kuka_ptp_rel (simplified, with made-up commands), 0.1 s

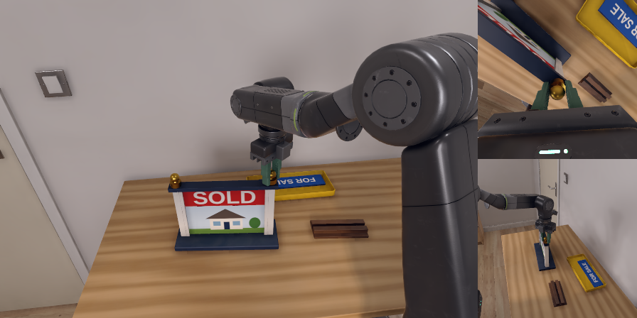R joints -28 35 67 0 78 165, 576 202 221, 0 0 -100, 69 -73 0, 28. Torso joints 412. Camera -43 293 682, 84 -1 -54, -3 -100 -3

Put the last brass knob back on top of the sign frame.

PTP_REL {A1 0.00, A2 0.02, A3 0.05, A4 0.00, A5 -0.09, A6 0.88}
GRIP(0.1)
